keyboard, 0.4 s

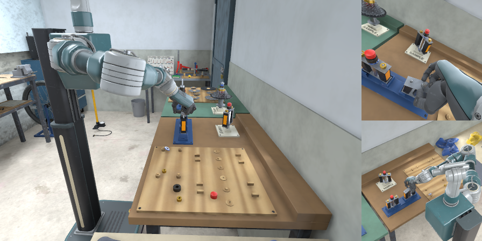R 15 334 881, -4 96 28, 100 4 3, 11, tips 18 29 106, 19 65 108, 6 45 63, -10 43 56, -22 42 51. Base. Camera 440, 0 38 92, 100 -1 0

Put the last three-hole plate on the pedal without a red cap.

> a1 r5 x11
